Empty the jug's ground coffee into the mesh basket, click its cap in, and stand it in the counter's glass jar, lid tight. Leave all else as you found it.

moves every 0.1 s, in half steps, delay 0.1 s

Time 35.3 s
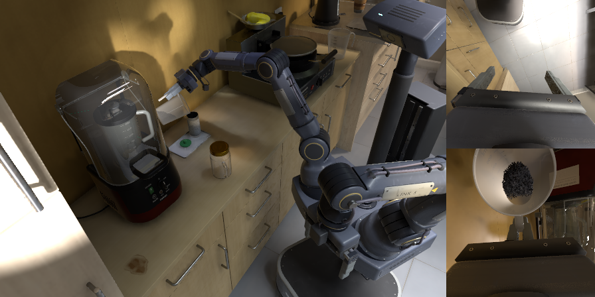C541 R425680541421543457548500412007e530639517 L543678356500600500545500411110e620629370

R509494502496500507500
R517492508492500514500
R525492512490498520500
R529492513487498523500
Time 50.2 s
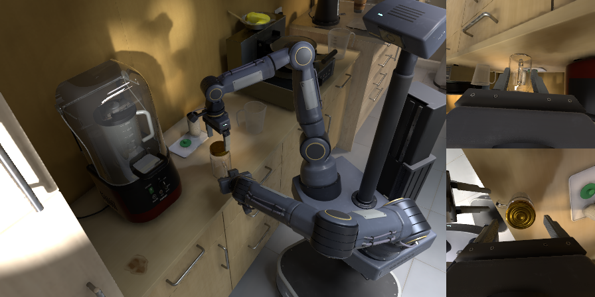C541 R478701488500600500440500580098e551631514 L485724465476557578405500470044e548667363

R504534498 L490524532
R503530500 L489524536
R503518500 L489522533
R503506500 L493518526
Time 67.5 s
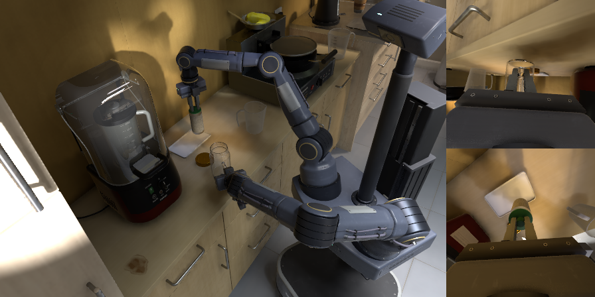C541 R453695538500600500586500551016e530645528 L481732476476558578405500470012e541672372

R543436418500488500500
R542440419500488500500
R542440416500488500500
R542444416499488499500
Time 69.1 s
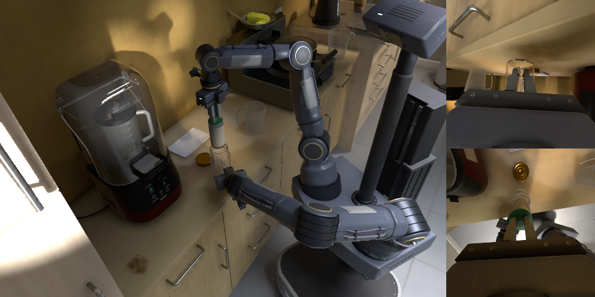C541 R477674488500600499566500575016e549631515 L481732476476558578405500470012e541672372

hold
hold
hold
hold
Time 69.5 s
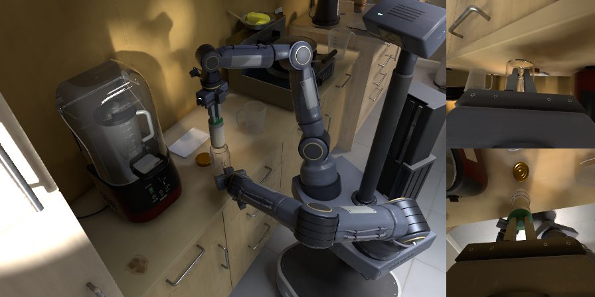C541 R477674488500600500566500575016e549631515 L481732476476558578405500470012e541672372

hold
R503508500501498501500
R503520500
R503530500
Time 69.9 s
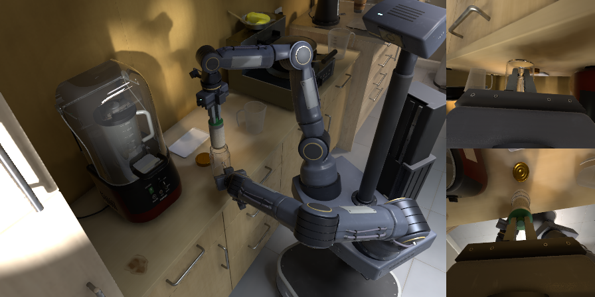C541 R477675488500600500565500576016e549631515 L481732476476558578405500470012e541672372

R503538500
R503552500
R503562500
R504568498
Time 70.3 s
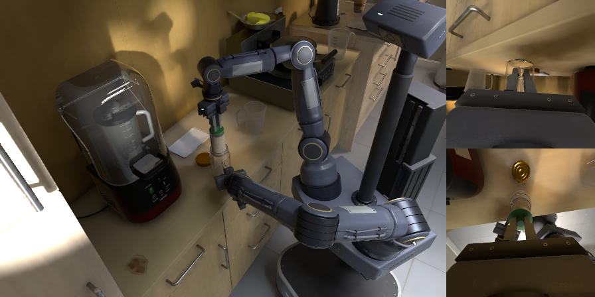C541 R477686488500600500565500576016e551631514 L481732476476558578405500470012e541672372

R504570498
R503572500
R503566500
R503552500
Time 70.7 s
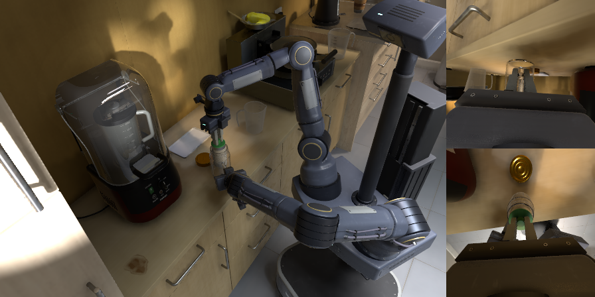C541 R477702488500600500565500576016e550631515 L481732476476558578405500470012e541672372

R503534500
R503524500
R503516497500500500510
R503508497
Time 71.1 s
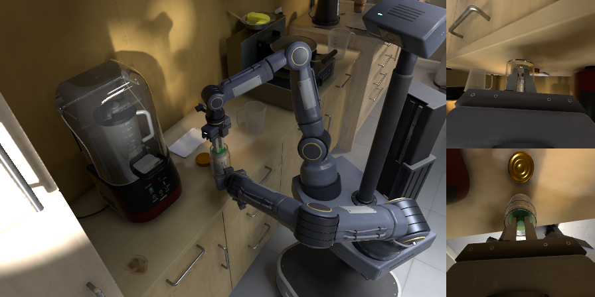C541 R477710488500600500565500576016e549631515 L481732476476558578405500470012e541672372

hold
hold
R503498500
hold
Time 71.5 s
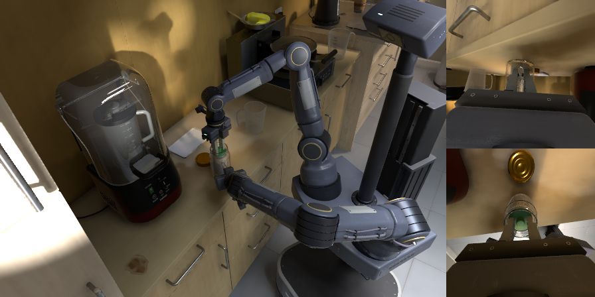C541 R477711488500600500565500576026e548632515 L481732476476558578405500470012e541672372

hold
R503484500
R503470500500500503540
R503448497500500503540
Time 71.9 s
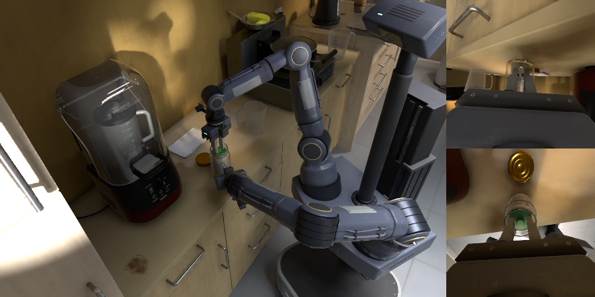C541 R477709488500600500565500576026e548632515 L481732476476558578405500470012e541672372

R499438501500500500540
R481464523500500500540
R464504543500500500540e465516520
R455542551500500500533e453524527
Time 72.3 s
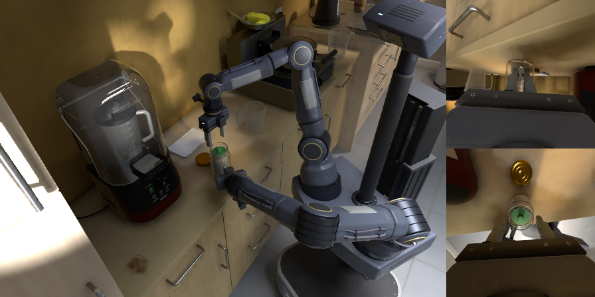C541 R474700491499600500565501576072e550631515 L481732476475558578405500470012e541672372

R455566551500500500500e450528528
R457576547e449530523
R459580544
R466576537
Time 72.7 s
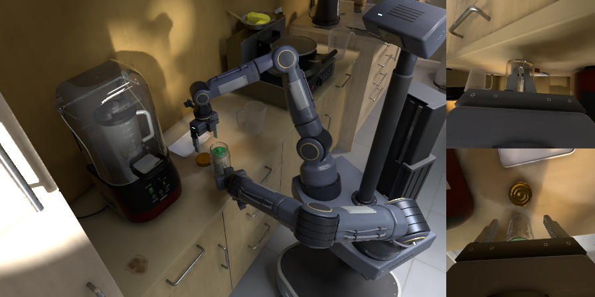C541 R464715502500600500565500576098e540637521 L481732476476558578405500470012e541672372

R476570529
R485554519
R495532509
R501514501
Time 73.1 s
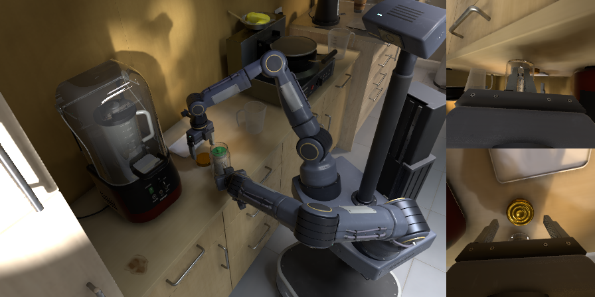C541 R459729508499600500565500576098e531643525 L481732476476558578404500470012e541672372

R503502500500500500500
hold
hold
R503508497
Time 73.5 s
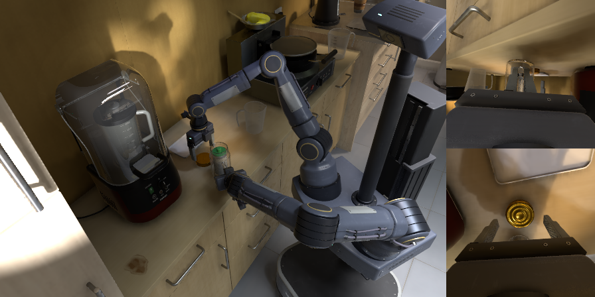C541 R459730508499600500565500576098e531643525 L481732476476558578404500470012e541672372

R503522497
R501534499
R501538499
R501532499
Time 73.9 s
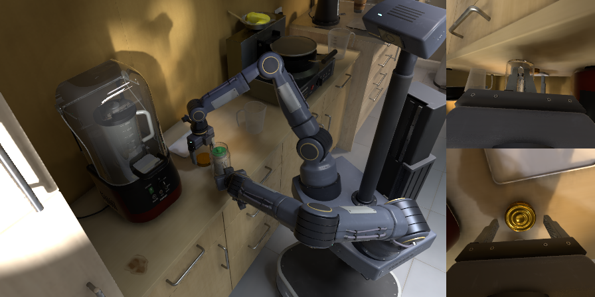C541 R459736508500600500565500576098e529645526 L481732476476558578404500470012e541672372

R503524497
R501512499
hold
R503498500
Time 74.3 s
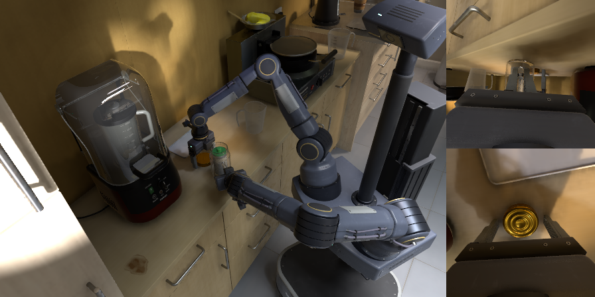C541 R458741508500600500565500576098e527647527 L481732476476558578404500470012e541672372

R503498500500502500464
hold
R503498500500500500500
hold
hold
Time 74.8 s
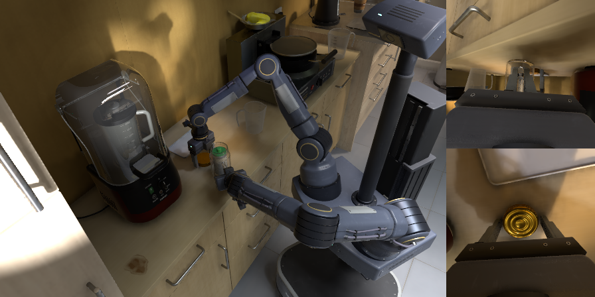C541 R459741508500600500566500575078e527647527 L481732476476558578404500470012e541672372

R501496499
R501494499
R501484499
R503470500
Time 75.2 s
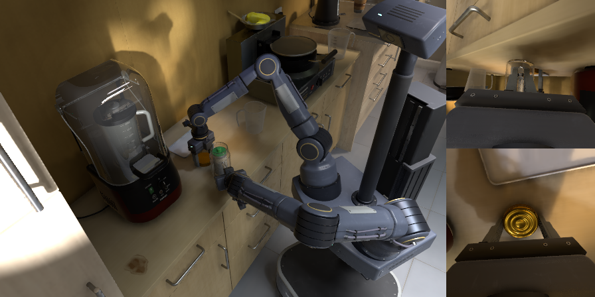C541 R459740508500600500566500575074e527647527 L481732476476558578404500470012e541672372

R503448500
R503434500
R503440497
R503460497
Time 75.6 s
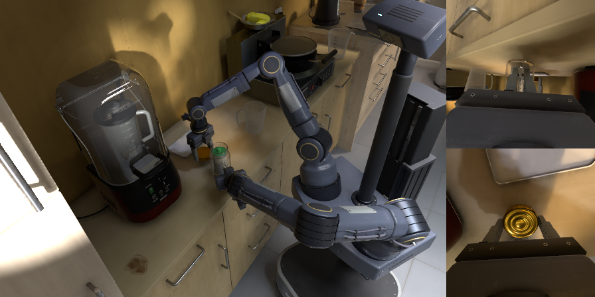C541 R458731508499600500566500575074e530643525 L481732476476558578404500470012e541672372

R501480499
hold
hold
hold
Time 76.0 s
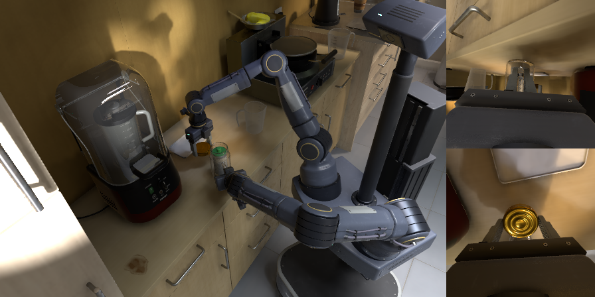C541 R458726508500600500566500576074e532642524 L481732476476558578404500470012e541672372

hold
R503484500501498501500
R503464500501496501500
R506438497501494501500
R510416493503492503500
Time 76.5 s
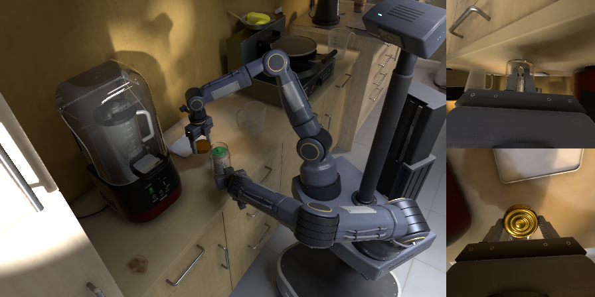C541 R459720508499600501564500577074e533641524 L481732476476558578404500470012e541672372

R519402482503490503500
R530402473503488506500
R549424455503486506500
R567452439503486503500
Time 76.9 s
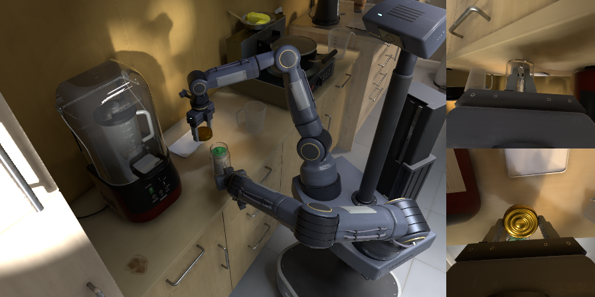C541 R463701503495600503558501582074e541636519 L481732476476558578404500470012e541672372

R571488435503488503500
R565514441502490504500
R542526460500492503500
R520524481501494501500
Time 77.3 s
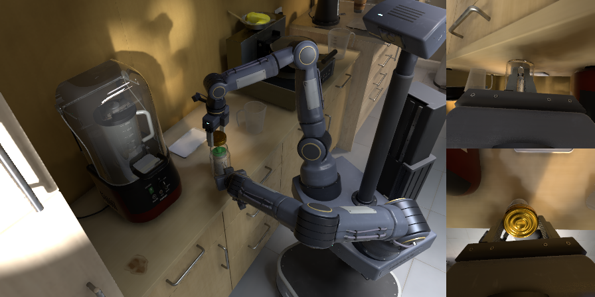C541 R477700490492600504550500587074e554630514 L481732476476558578405500470012e541672372

R507514495
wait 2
R503498500
R501500499
R500508494499500501500
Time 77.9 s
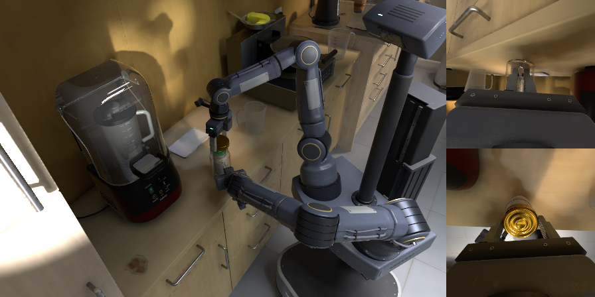C541 R478702489492600505548500587074e555630513 L481732476476558578404500470012e541672372

R500516492
R501516493
R500512497
R499506501499500499500
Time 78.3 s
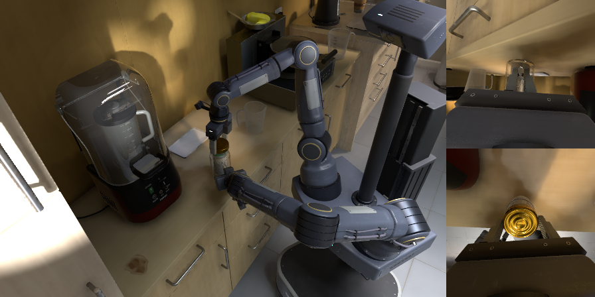C541 R478705488492600504548500587074e554630514 L481732476476558578404500470012e541672372

R497504503
R500510500494500492500
R504516498492506488500
R504512498495532490500
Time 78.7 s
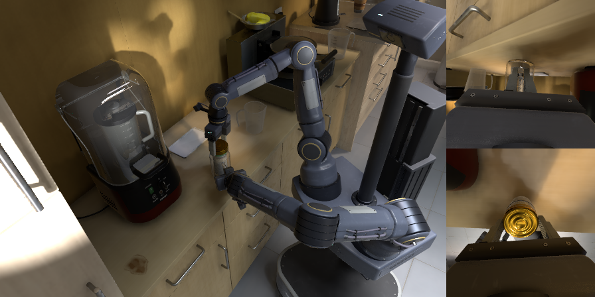C541 R477707488495600502548501587074e551631515 L481732476476558578405500470012e541672372

R501504499499562499500
R503504500499588499500
R503504500499604499500
R503504500500612500500
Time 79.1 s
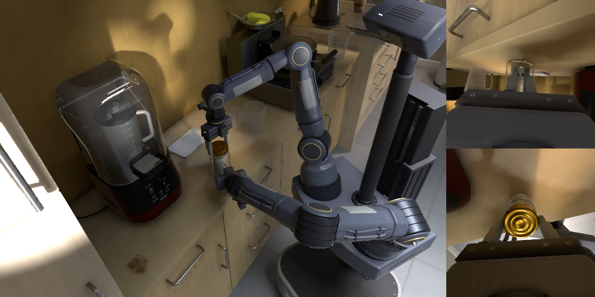C541 R477709488499600500579500561074e549632515 L481732476476558578405500470012e541672372

R501504499500612500500
R503504500499610501500
R501502499499612501500
R501502499500614500500
